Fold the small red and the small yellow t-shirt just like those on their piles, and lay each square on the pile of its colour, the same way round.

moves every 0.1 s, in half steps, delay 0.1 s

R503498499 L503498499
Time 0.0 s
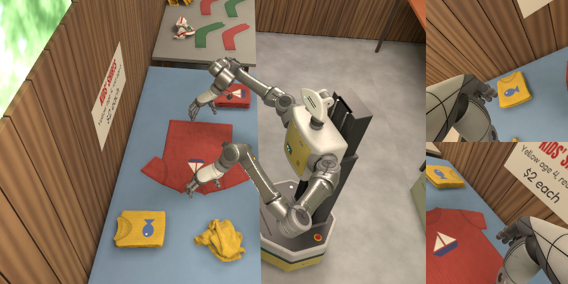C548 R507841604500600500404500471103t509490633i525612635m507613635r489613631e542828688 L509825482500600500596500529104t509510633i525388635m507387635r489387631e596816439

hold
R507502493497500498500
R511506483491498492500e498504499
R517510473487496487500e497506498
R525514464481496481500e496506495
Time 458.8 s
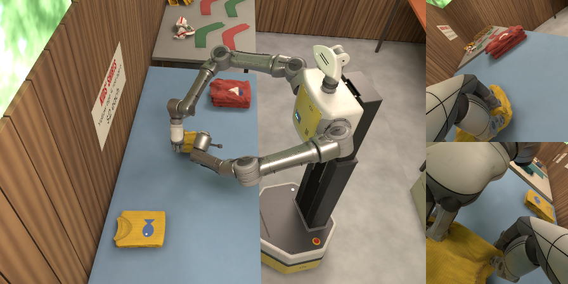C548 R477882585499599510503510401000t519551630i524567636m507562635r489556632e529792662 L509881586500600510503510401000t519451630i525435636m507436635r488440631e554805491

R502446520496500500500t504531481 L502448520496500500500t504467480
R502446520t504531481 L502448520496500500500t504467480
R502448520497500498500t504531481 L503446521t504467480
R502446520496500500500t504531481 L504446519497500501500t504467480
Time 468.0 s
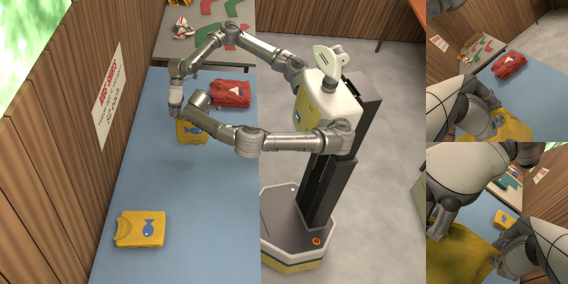C548 R476827589500600499489500401000t519552630i527566637m506562636r489554632e537764676 L508827585500600499489499401000t519451630i525435636m507436635r488441631e551765491

R511492453497516501500t504532480e488492478 L508492436498516499500t504467480
R508492453497516501500t504532480 L506492435497516501500t504467480
R508494453496516502500t504532480 L506494435496516500500t504467480
R512494451496516502500t504532480 L506494435496516500500t504467480
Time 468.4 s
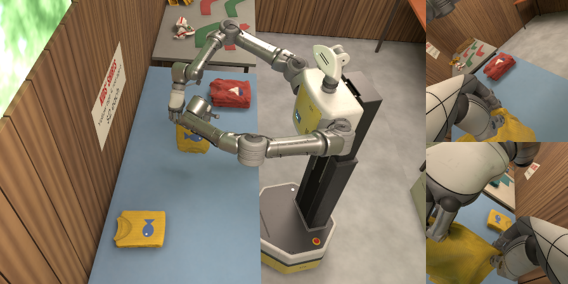C548 R477826577500600498477498403000t519552630i527566637m506562636r489554632e535761671 L509825570499600498476498403000t519451630i525435636m507435635r488441631e554765481

R511494453497516501500t504532480 L506494435497516501500t504467480
R511496453497518501500t504532480 L504494434497516501500t504467480
R512496451496518502500t504532480 L504498434496516500500t504467480
R512496451496516502500t504532480e486494470 L506498435496518500500t504467480
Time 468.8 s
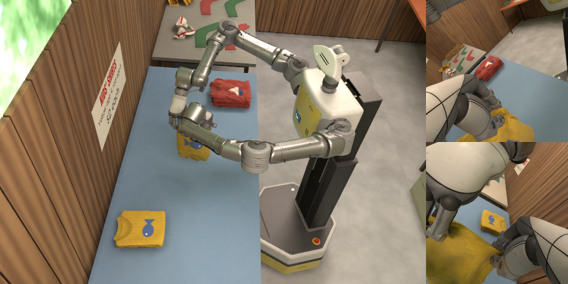C548 R479825568499600496466496406000t519552630i527566637m506562636r489554632e533760668 L509825557498600496466496406000t519451630i525435636m507435635r488441631e556765475

R512498451496516502500t504532480 L506498435494518501500t504467480
R514498452498518503500t504532480 L506498435496516502500t504467480r500502500
R514500452496518502500t504532480 L504498434496516502500t504467480
R515498450495516504500t504532479 L506498435494518501500t504467480
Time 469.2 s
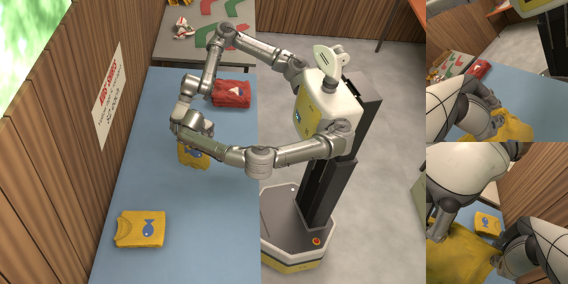C548 R481825556496600494453493412000t519552630i527566637m506562636r489554632e530760660 L510825541496600494453493412000t519451630i525435636m507435635r488441632e560765467

R516498453495518504500t504532479 L506498435494518501500t504467480
R517498451495518504500t504532479 L505498437494518501500t504467480
R517498451496518502500t504532479e483522463 L505498437496518502500t504467480
R517498451496518502500t504532480e484520459 L506498435495518504500t504467480
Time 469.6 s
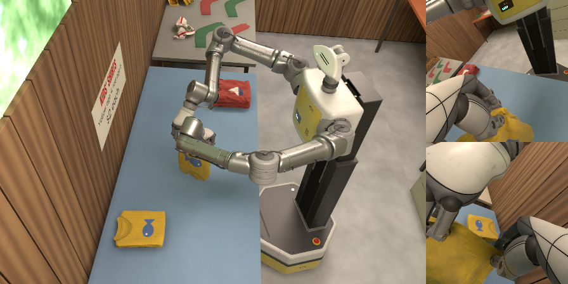C548 R484825545493599492442489419000t519552630i527566637m507563637r489554632e526764654 L510825527494599491441489420000t519451630i525435636m507435635r488442632e563765461

R520498451495518504500t504532480e485520457 L506498435493518503500t504467480
R518500452494518506500t504532479 L505496437493518503500t504467480
R515500458495516504500t504532479m499483491 L503496443495516504500t504467480
R515498465496514502500t504532479 L502498452496514502500t504467480
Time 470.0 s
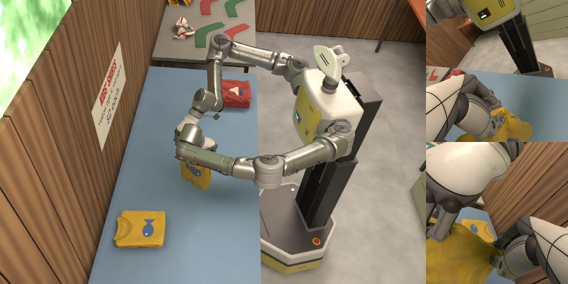C548 R487825534489599489432485429000t519552630i527566637m507563637r489554632e524769645 L511824512489599489431485429000t519451630i525435636m507435635r488442632e567763457

R513498473498512503500t504532479 L504500464496510502500t504467480
R510500480498508503500t504532480 L504498474496508502500t504467480
R506498490t504532480 L504496486t504467480
Rt504532480 L502498497t504467480
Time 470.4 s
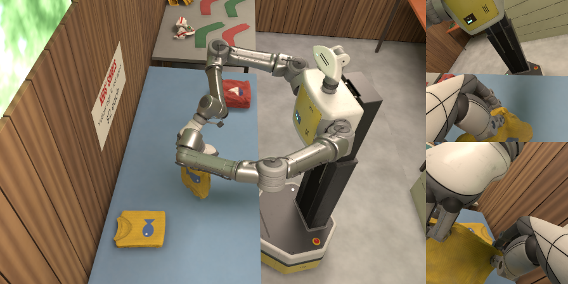C548 R489825528487598488427482434000t519552630i527566637m506563637r489554632e522771640 L511824505487598488426483435000t519451631i525435636m507435635r488442632e569763455

Rt504532479 Lt504467480
Rt504532479 Lt504467480
R502498501500502500500t504532479 Lt504467480
Rt504532480 Lt504467480
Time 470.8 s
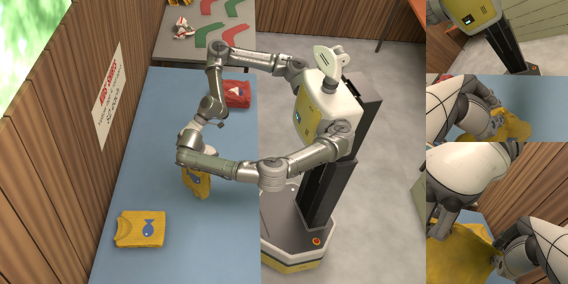C548 R489825528487598488427482434000t519552630i527566637m506563637r489554632e522771640 L511825504487598488426482435000t519451631i525435636m507435635r488442632e568763455

Rt504532480 Lt504467480
Rt504532480 L502496504t504467480
Rt504532479 Lt504467480
Rt504532479 Lt504467480
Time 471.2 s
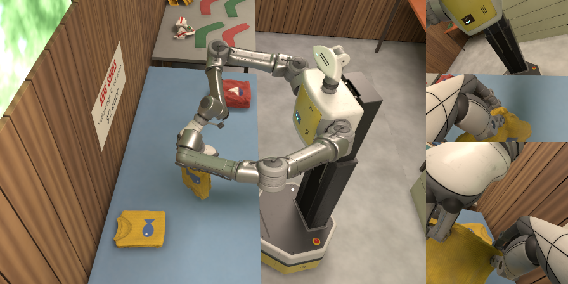C548 R489825528487598488426482435000t519552630i527566637m506563637r489554632e522771640 L511824505487598488426482435000t519451631i525435636m507435635r488442632e568763455

Rt504532479 Lt504467480
Rt504532480 Lt504467480
Rt504532480 Lt504467480
Rt504532480 Lt504467480 B501504498
Rt504532479 Lt504467480 B502511493
Rt504532479 Lt504467480 B503520487
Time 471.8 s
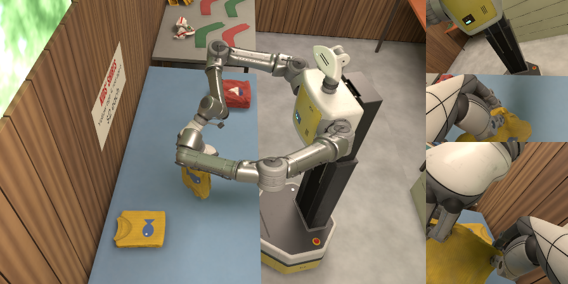C548 R489825528487598488426482435000t519552630i527566637m506563637r489554632e523771639 L510824505487598488426482435000t519451631i525435636m507435635r488442632e567763454

R503500495t504532479 L503500495t504467480 B505528483
Rt504532480 Lt504467480 B507537478
Rt504532480 Lt504467480 B508544474
Rt504532480 Lt504467480 B509550469
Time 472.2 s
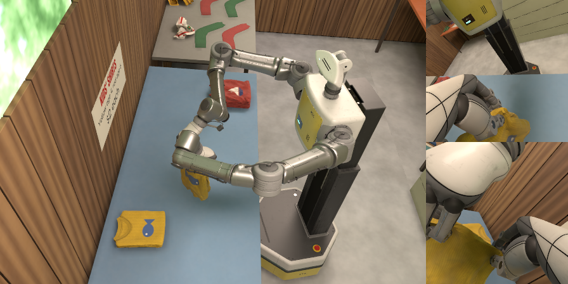C548 R487825524486598489422482439000t519552630i527566637m506563637r489554632e528771632 L507824499486598489422482439000t519451631i525435636m507435635r488442632e560763444

Rt504532479 Lt504467480 B510555466
Rt504532479 Lt504467480 B511559463
Rt504532479 Lt504467480 B513563461
Rt504532480 Lt504467480 B513566459
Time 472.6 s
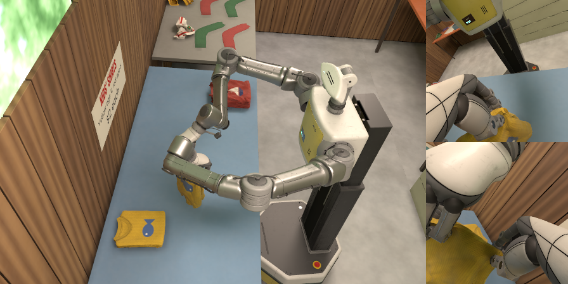C548 R484825517485598491416482448000t519552630i527566637m506563637r489554632e537771619 L501824490485598490416482448000t519451631i525435636m507435636r488442632e547763429

Rt504532480 Lt504467480i496529487 B513567458
Rt504532479 Lt504467480 B513567459
Rt504533479 Lt504467480 B514567459
Rt504533479 Lt504467480m499516493 B513565460
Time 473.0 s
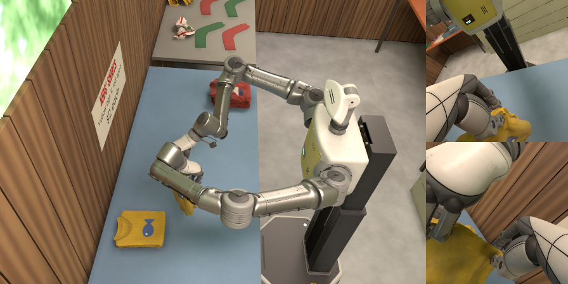C548 R479825508484598493410482459000t519552630i527566637m506563637r489554632e544771603 L492824479484598492410482459000t519451631i525435636m507435636r488442632e530763413

Rt504532479 Lt504467479 B512561462
Rt504532479 Lt504466479 B511558464
Rt504532479 Lt504466479i496529486r500502500 B510553467
Rt504533479 Lt504466479 B509547471
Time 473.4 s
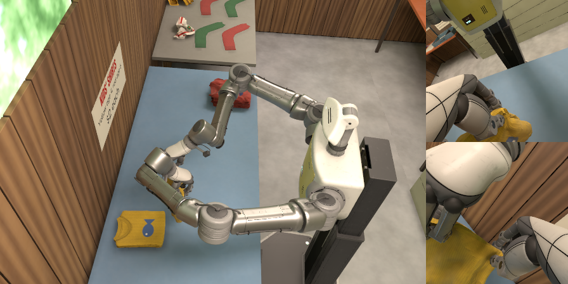C548 R473825501483598495406482470000t519552630i527566637m506563637r489554632e549771589 L483824471483598494406482470000t519451631i525435636m507436636r488442632e514763401

Rt504533479 Lt504466479m498516492 B507540475
Rt504533479 Lt504466479 B506533480
Rt504533479 Lt504466479 B504525485
Rt504533479 Lt504466479 B503516490
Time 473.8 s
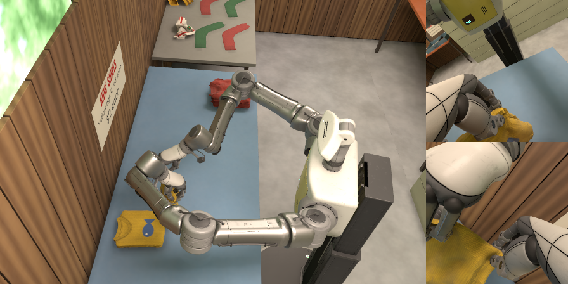C548 R469825497483598496404482477000t519552630i527566637m506563637r489554632e551771581 L477824466483598496404482477000t519451631i525435636m505436636r488443632e504763395

Rt504533479 Lt504466479 B501507495
Rt504533479 Lt504466479
Rt504533479 Lt504466479
Rt504533479 Lt504466479
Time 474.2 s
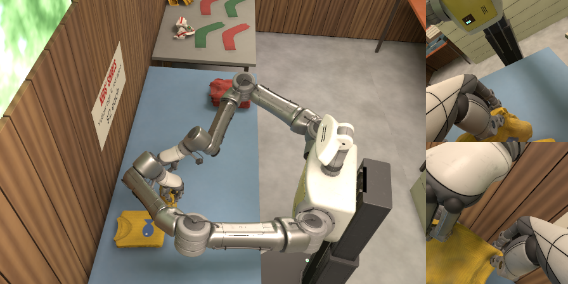C548 R468825497483598496404482478000t519552630i527566637m506563637r489554632e551771580 L476824466483598496404482478000t519451631i525435636m505436636r488443632e502763395

Rt504533479 Lt504466479
Rt504533479 Lt504466479
Rt504533479 Lt504466479
Rt504533479 Lt504466479
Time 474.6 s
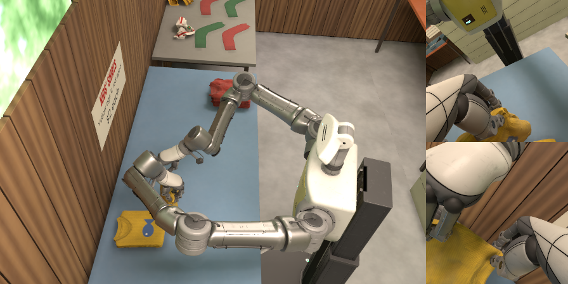C548 R468825497483598496404482478000t519552630i527566637m506563637r489554632e551771580 L476824466483598496404482478000t519451631i525435636m505436636r488443632e502763395

Rt504533479 Lt504466479
Rt504533479 Lt504466479
Rt504533479 Lt504466479
Rt504533479 Lt504466479
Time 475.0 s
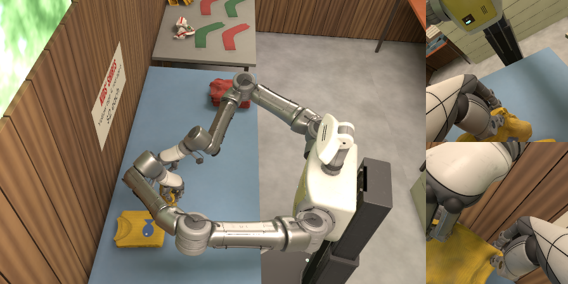C548 R468825497483598496404482478000t519552630i527566637m506563637r489554632e551771579 L476824466483598496404482478000t519451631i525435636m505436636r488443632e502763395

Rt504533479 Lt504466479
Rt504533479 Lt504466479
Rt504533479 Lt504466479
Rt504533479 Lt504466479
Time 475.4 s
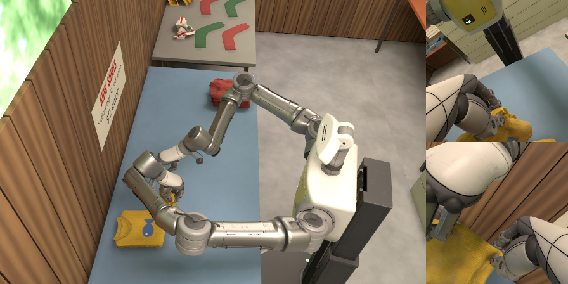C548 R468825497483598496404482478000t519552630i527566637m506563637r489554632e551771580 L476824466483598496404482478000t519451631i525435636m505436636r488443632e502763395

Rt504533479 Lt504466479
Rt504533479 Lt504466479
Rt504533479 Lt504466479
Rt504533479 Lt504466479
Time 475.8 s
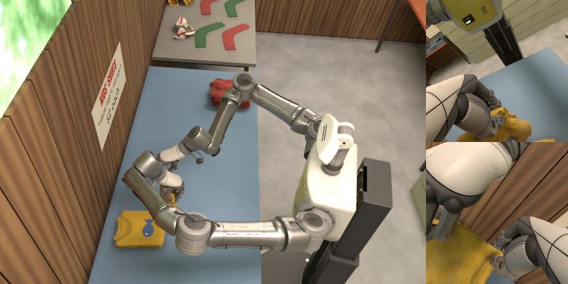C548 R468825497483598496404482478000t519552630i527566637m506563637r489554632e551771580 L476824466483598496404482478000t519451631i525435636m505436636r488443632e502763395

Rt504533479 Lt504466479
Rt504533479 Lt504466479
Rt504533479 Lt504466479
Rt504533479 Lt504466479
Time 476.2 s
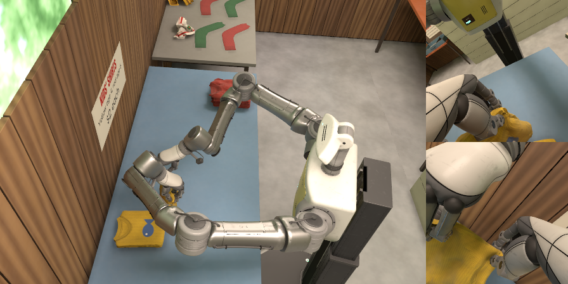C548 R468825497483598496404482478000t519552630i527566637m506563637r489554632e551771580 L476824466483598496404482478000t519451631i525435636m505436636r488443632e502763395

Rt504533479 Lt504466479
Rt504533479 Lt504466479
Rt504533479 Lt504466479
Rt504533479 Lt504466479
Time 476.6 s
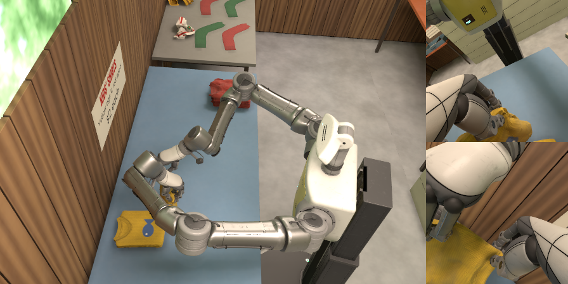C548 R468825497483598496404482478000t519552630i527566637m506563637r489554632e551771580 L476824466483598496404482478000t519451631i525435636m505436636r488443632e502763395

Rt504533479 Lt504466479
R501498498t504533479 L501498498t504466479
R495498497501502503500t504533479 L493498496501502503500t504466479
R489498495498504506500t504533479 L485498493500504504500t504466479
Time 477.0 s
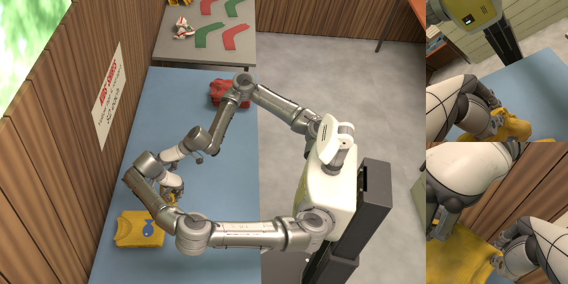C548 R468825497482598496404482478000t519552630i527566637m506563637r489554632e551771579 L475824466482598496404482478000t519451631i525435636m505436636r488443632e502763395

R481498493497506508500t504533479 L475498491497504508500t504466479
R473498490499506509500t504532479 L466498490498506511500t504466479
R466500490498508511500t504532479 L459500486497508512500t504466479
R463500488498508515500t504533479 L453500484499508513500t504466479
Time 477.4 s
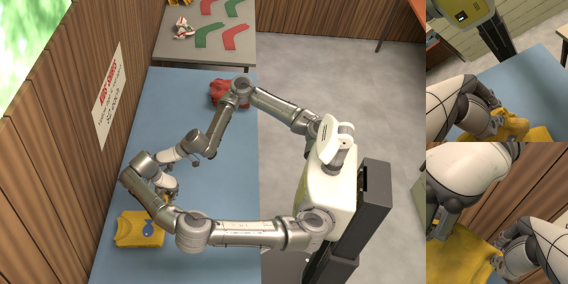C548 R462825495477597496404476482000t519552630i527566637m506563637r489554632e549774577 L468824464477597495405476482000t519451631i525435636m505436636r488443632e502762396

R460500489498508515500t504533480 L450500485498508515500t504466479
R458500488498508515500t504532480 L450500485498508515500t504466479
R457500489499508516500t504532479e481528471 L450500485499508516500t504466479e498506515
R457498489499508516500t504533479i493467485e482528469 L450500485498508518500t504466479e498502518
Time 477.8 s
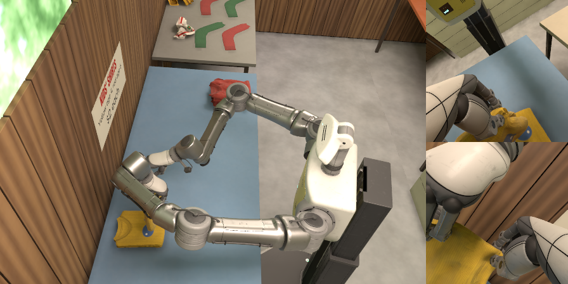C548 R451825492465594496407465489000t519552630i527566637m506563637r489554632e544781570 L455825460465594496407465489000t519451631i525435636m505436636r488443632e502762399

R458498488498508518500t504533479e484532469 L449500487498506518500t504466479e498502522
R457500489498506518500t504533479 L451500488499506516500t504466479e498504522
R456502491499504516500t504533479m499482491 L451500488499506516500t504466479
R457502489499504516500t504533479r500499500 L450502489499504516500t504466479
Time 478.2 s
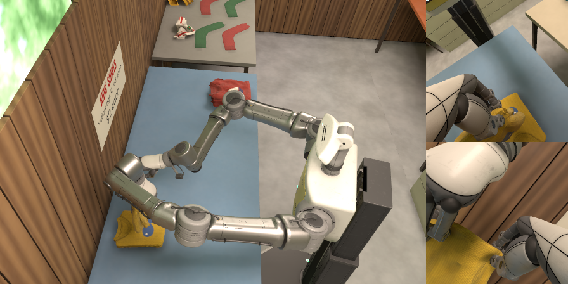C548 R440826490454589497411454493000t519552630i527566637m506563637r489554632e541787564 L442826457454589497411454494000t519451631i525435636m505436636r488443632e502762402

R455500488498506518500t504533479 L451502488498504518500t504466479
R454502490498506518500t504533479 L451504488498504518500t504466479
R454506490498504518500t504533479 L451504488499504516500t504466479
R452506490498502518500t504533479e487532454 L452506490499502516500t504466479
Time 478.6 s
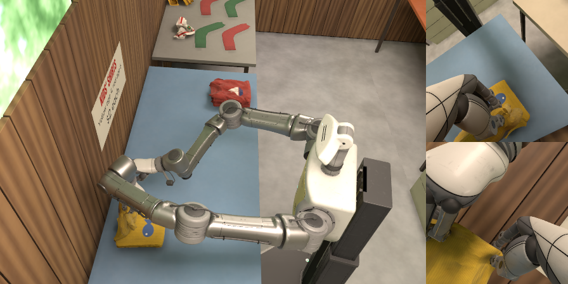C548 R430826487445583498417445497000t519552630i527566637m504561636r489553632e538793558 L431826455445584498416445497000t519451631i525435636m505436636r488443632e502763404

R453510492499502516500t504533479 L452508490498502518500t504466479
R455512493499502516500t504533479 L452512493500502519500t504466479
R454516494498502518500t504533479 L454516494500502519500t504466479
R457522496498502518500t504533479 L457520496499500516500t504466479
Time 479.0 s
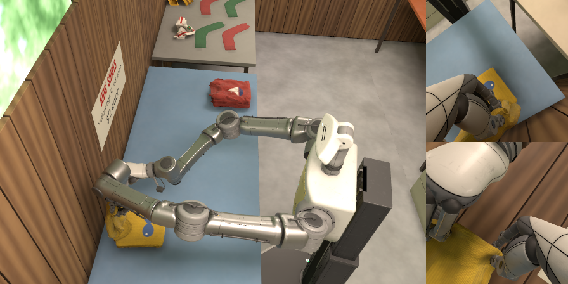C548 R417829485434575499425434498000t519552630i527566637m504561636r489553632e536802545 L418829453434575499425434498000t519451631i525436636m505436636r488443632e501767409

R468526501500500514500t504533479 L468526498499500513500t504465479
R479526503501500510500t504533479 L480528502500500512500t504465479
R488522504500500507500t504533479 L490522501t504465479
R494514501498500506500t504533479 L496512500500500504500t504465478
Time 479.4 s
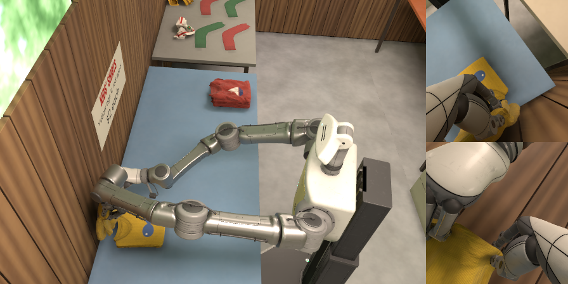C548 R410835485429570499430429498000t519552630i527566637m504561636r489553632e536809537 L411835452429570498430429498000t519451631i525435636m505436636r488443632e500772413

Rt504533479 L502504501t504465478
R503498502t504533479 Lt504465478
Rt504533479 Lt504465478
Rt504533479 Lt504465478
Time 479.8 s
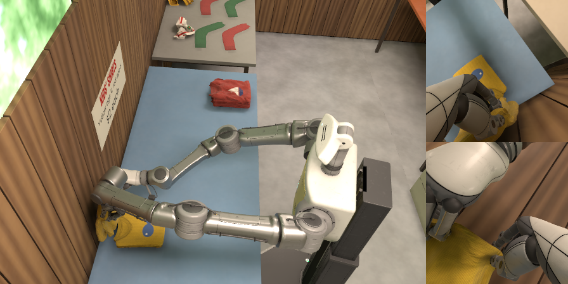C548 R410836485428569499431428498000t519552630i527566637m504561636r489553632e536810536 L410836452428570498430428499000t519451631i525435636m505436636r488443632e500773413

Rt504533479 Lt504465478
Rt504533479 Lt504465478
R505496503t504533479 L506496502t504465478
R506494506t504533479 L508496503t504465478
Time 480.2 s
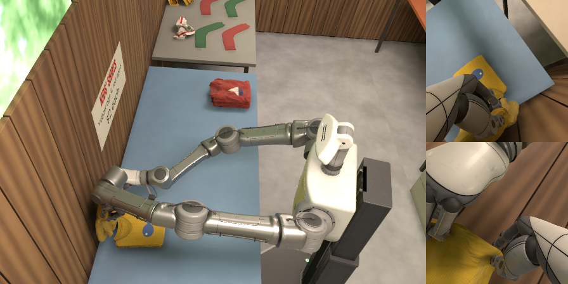C548 R410836485428569499431428498000t519552630i527566637m504561636r489553632e536810536 L410836452428570498430428499000t519451631i525435636m505436636r488443632e500773413

Rt504533479 Lt504465478
Rt504533479 Lt504465478
Rt504533479 Lt504465478
Rt504533479 Lt504465478
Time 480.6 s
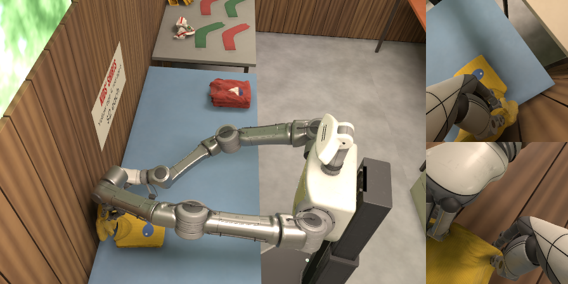C548 R410836485428569499431428498000t519552630i527566637m504561636r489553632e536810537 L411836453428570498430428499000t519451631i525435636m505436636r488443632e500773413

Rt504533479 Lt504465478
Rt504533479 Lt504465478
Rt504533479 Lt504465478
Rt504533479 Lt504465478
Rt504533479 Lt504465478
Rt504533479 Lt504465478
Rt504533479 Lt504465478
Rt504533479 Lt504465478
Rt504533479 Lt504465478
Rt504533479 Lt504465478
Rt504533479 Lt504465478
Rt504533479 Lt504465478
Rt504533479 Lt504465478
R506502502t504533479 L507502500t504465478
R509510501t504533479 L507510500t504465478
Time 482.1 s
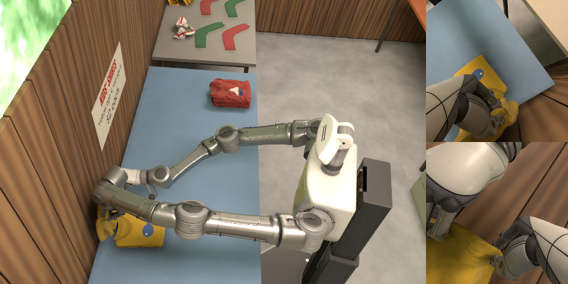C548 R410836485428569499431428498000t519552630i527566637m504561636r489553632e536810537 L411836453428570498430428499000t519451631i525435636m505436636r488443632e500773413

R511518502t504533479e502508494 L510518499t504465478
R513522501t504533479 L514522500t504465478
R522522502t504533479 L523524501t504465478
R532522502500502500500t504533479 L533522500502502501500t504465478
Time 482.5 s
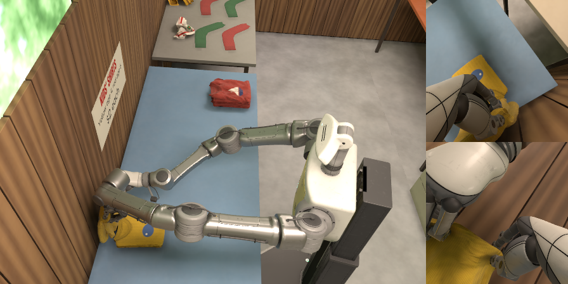C548 R413841485428569499431428498000t519552630i527566637m504561636r489553632e538813538 L413842453428570498430428499000t519451631i525435636m505436636r488443632e500774410

R541514503t504533479 L540514500t504465478
R544506502500502500500t504533479 L543506499500502500500t504465478
R546506503t504533479 L544504502t504465478
R544504505500502500500t504533479e510508525 L544504502500502500500t504465478
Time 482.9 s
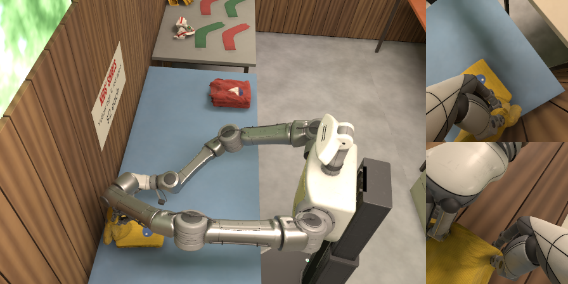C548 R422844486428569500431428499000t519552630i527566637m504561636r489553632e541817545 L422844453428569500431428499000t519451631i525435636m505436636r488443632e501770401

R544508502t504533479e509506523 L542506501t504465478
R544510502t504533479 L543508499t504465478
R542510501t504533479 L544510502t504465478
R541512503t504533479 L542512501t504465478
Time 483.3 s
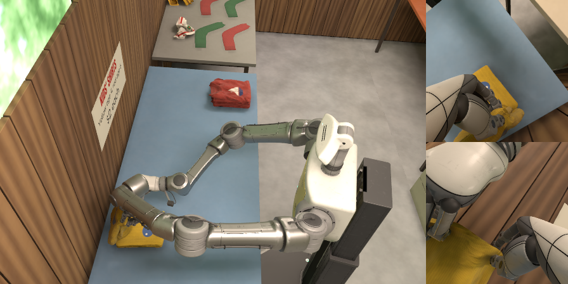C548 R430846486428569500431428500000t519552630i527566637m504561636r489553632e543818550 L429846453427569500431427500000t519451631i525435636m505436636r488443632e501768396

R541516503t504533479 L541514503t504465478
R540516504t504533479e512514515 L541516503t504465478
R538520503t504533479e513514513 L539518501t504465478
R538522500t504533479e512516510 L538522500t504465478
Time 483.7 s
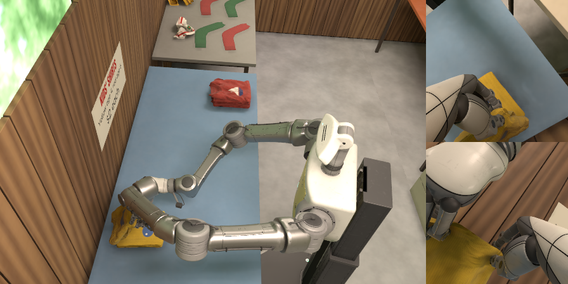C548 R438850486428569500431428500000t519552630i527566637m504561636r489553632e546821555 L438850453428569500431428500000t519451631i525435636m505436636r488443632e502767393

R537524502t504533479 L538524500499500497500t504465478
R534524503t504533479 L535526501t504465478
R532528502499500497500t504533479 L532526502t504465478
R532530502t504533479 L532528502t504465478
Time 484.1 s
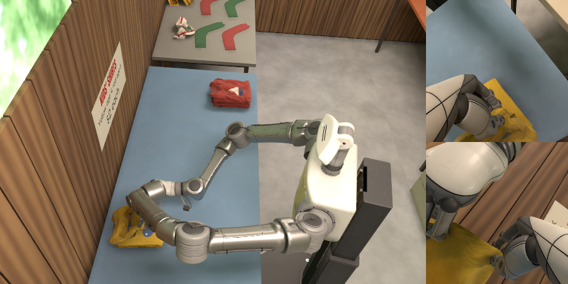C548 R446857486428570500430428500000t519552630i527566637m504561636r489553632e550827558 L446857453428570500430428500000t519451631i525435636m505436636r488443632e502768390

R529528502t504533479 L533530500499500497500t504465478
R528530501t504533479e511516502 L531530500t504465478
R528532501498502499500t504533479 L528532501t504465478
R528534501499502497500t504533479 L526532500501502498500t504465478
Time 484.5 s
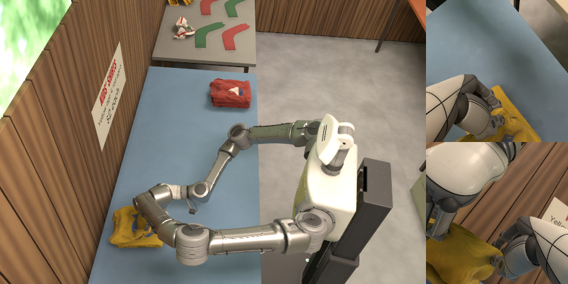C548 R452863486429570500430429500000t519552630i527566637m504561636r489553632e553830559 L452863454429570500430429500000t519451631i525435636m505436636r488443632e502770390

R525534502t504533479 L526534500t504465478
R523534501t504533479 L523534501501500498500t504465478
R522536502499500497500t504533479e511516498 L522534502499500497500t504465478
R521536501t504533479e508512498 L521536501t504465478
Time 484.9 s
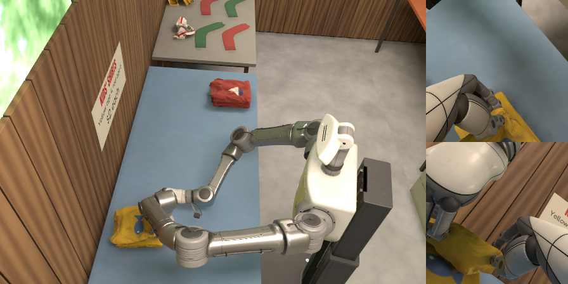C548 R457872486430571500429430500000t519552630i527566637m504561636r489553632e557835559 L457872454430572500428430500000t519451631i525435636m505436636r488443632e502775390

R518534502499500497500t504533479 L519534500t504465478
R514528500499500497500t504533479 L514526500501500498500t504465478e497518512
R512518500t504533479 L512518500499500497500t504465478
R509512501501500498500t504533479 L509512501t504465478
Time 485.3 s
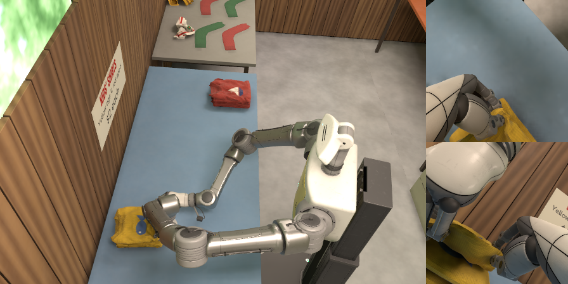C548 R460878486431573500427431500000t519552630i527566637m504561636r489553632e558838559 L460879454431572500428431500000t519451631i525435636m505436636r488443632e501777392

R506508502t504533479 L507508500t504465478
Rt504533479 Lt504465478
R502498501t504533479 Lt504465478
Rt504533479 Lt504465478
Rt504533479 Lt504465478
Rt504533479 Lt504465478
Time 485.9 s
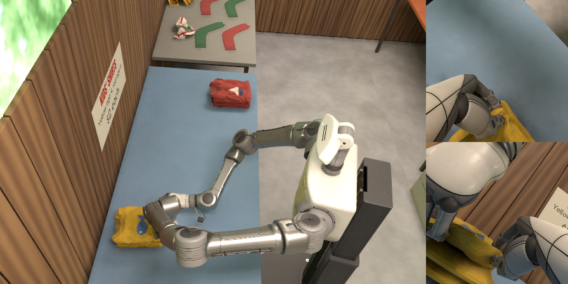C548 R461880486432573500427432500000t519552630i527566637m504561636r489553632e559839559 L461880454432573500427432500000t519451631i525435636m505436636r488443632e501779392

R502498501t504533479 L500498500t504465478
R500498500t504533479 Lt504465478
Rt504533479 L500498500t504465478
R502498501t504533479 Lt504465478
Rt504533479 Lt504465478
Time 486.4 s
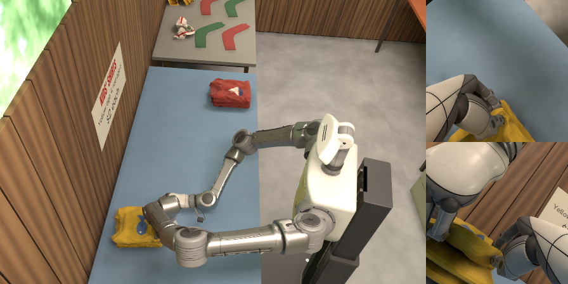C548 R460880486432573500427432500000t519552630i527566637m504561636r489553632e559839558 L460880454432573500427432500000t519451631i525435636m505436636r488443632e501779392

Rt504533479 Lt504465478
Rt504533479 Lt504465478
Rt504533479 Lt504465478
Rt504533479 Lt504465478
Rt504533479 Lt504465478
Rt504533479 Lt504465478
Rt504533479 Lt504465478
Rt504533479 Lt504465478
Rt504533479 Lt504465478
Rt504533479 Lt504465478
Rt504533479 Lt504465478
Rt504533479 Lt504465478
Rt504533479 Lt504465478
Rt504533479 Lt504465478
Rt504533479 Lt504465478
Rt504533479 Lt504465478
Rt504533479 Lt504465478
Rt504533479 Lt504465478
Rt504533479 Lt504465478
Rt504533479 Lt504465478
Rt504533479 Lt504465478
Rt504533479 Lt504465478
Rt504533479 Lt504465478
Rt504533479 Lt504465478
Rt504533479 Lt504465478
Rt504533479 Lt504465478
Rt504533479 Lt504465478
Rt504533479 Lt504465478
Rt504533479 Lt504465478
Rt504533479 Lt504465478
Rt504533479 Lt504465478
Rt504533479 Lt504465478
Rt504533479 Lt504465478
Rt504533479 Lt504465478
Rt504533479 Lt504465478
Rt504533479 Lt504465478
Rt504533479 Lt504465478
Rt504533479 Lt504465478
Rt504533479 Lt504465478
Rt504533479 Lt504465478
Rt504533479 Lt504465478
Rt504533479 Lt504465478
Rt504533479 Lt504465478
Rt504533479 Lt504465478
Rt504533479 Lt504465478
Rt504533479 Lt504465478
Rt504533479 Lt504465478
Rt504533479 Lt504465478
Rt504533479 Lt504465478
Rt504533479 Lt504465478
Rt504533479 Lt504465478
Rt504533479 Lt504465478
Rt504533479 Lt504465478
Rt504533479 Lt504465478
Rt504533479 Lt504465478
Rt504533479 Lt504465478
Rt504533479 Lt504465478
Rt504533479 Lt504465478
Rt504533479 Lt504465478
Rt504533479 Lt504465478
Rt504533479 Lt504465478
Rt504533479 Lt504465478
Rt504533479 Lt504465478
Rt504533479 Lt504465478
Rt504533479 Lt504465478
Rt504533479 Lt504465478
Rt504533479 Lt504465478
Rt504533479 Lt504465478
Rt504533479 Lt504465478
Rt504533479 Lt504465478
Rt504533479 Lt504465478
R506500502t504533479 L507498500t504465478
R511502502t504533479 L512500500t504465478
R516502501t504533479 L514502500t504465478
